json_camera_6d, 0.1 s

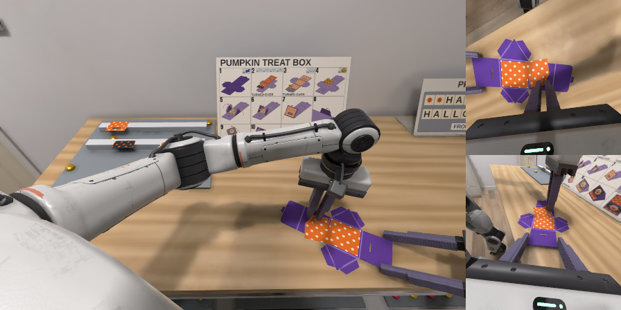R 345 214 475, -73 9 68, 51 -58 63, 75. L 208 148 546, 0 73 68, -96 -19 20, 11. Base. Head 31 43. Camera 499, 0 -73 -68
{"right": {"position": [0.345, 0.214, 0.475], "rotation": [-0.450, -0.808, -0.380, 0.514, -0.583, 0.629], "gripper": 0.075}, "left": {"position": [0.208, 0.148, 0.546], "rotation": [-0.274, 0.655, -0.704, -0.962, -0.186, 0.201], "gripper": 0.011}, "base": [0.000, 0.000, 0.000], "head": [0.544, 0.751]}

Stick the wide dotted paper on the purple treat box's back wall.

{"right": {"position": [0.345, 0.214, 0.475], "rotation": [-0.451, -0.807, -0.380, 0.513, -0.583, 0.630], "gripper": 0.070}, "left": {"position": [0.208, 0.148, 0.546], "rotation": [-0.275, 0.655, -0.703, -0.961, -0.186, 0.203], "gripper": 0.011}, "base": [0.000, 0.000, 0.000], "head": [0.543, 0.751]}
